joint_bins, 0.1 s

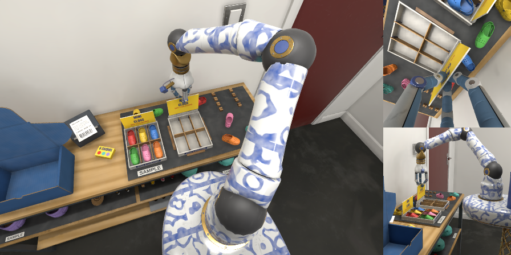R joints 44 47 66 98 -46 68 35, 534 7 150, 0 0 -100, 100 0 0, 0, tips 0 -9 147, 5 4 147, -7 4 146. Torso joints 539. Base. Head -17 56. Camera 8 130 732, 53 -16 -83, -29 -96 0

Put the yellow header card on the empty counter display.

127 130 128 125 129 130 125 0 128 128 128 128 128 128 128 128 128 128 128 128 128 128 128
